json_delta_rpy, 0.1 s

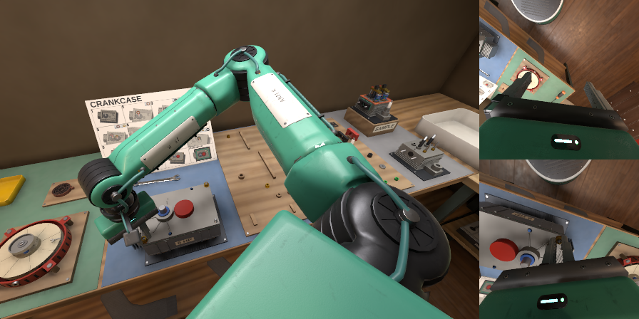R 459 -93 101, 0 -1 -100, 5 100 -1, 12. L 464 317 428, 0 0 -100, 0 100 0, 110. Base. Head -49 42. Camera 109 -62 598, 49 -56 -67, -75 -66 0

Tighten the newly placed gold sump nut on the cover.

{"right": {"rotation": {"roll": -0.1, "pitch": -0.2, "yaw": -11.5}, "grip": 0.00}}
